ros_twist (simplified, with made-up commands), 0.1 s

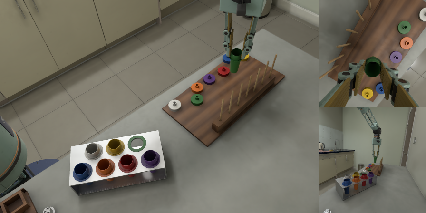R 839 -520 985, 2 -2 -100, -34 94 -2, 37. Base. Camera 174 -884 1633, 39 48 -79, 70 -71 -9

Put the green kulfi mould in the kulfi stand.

twist: {linear: {x: -0.237, y: 0.025, z: 0.037}, angular: {x: 0.00, y: 0.00, z: 0.00}}
gripper: {position: 0.034}
cmd_vel: {linear: {x: 0.000, y: 0.000}, angular: {z: 0.00}}
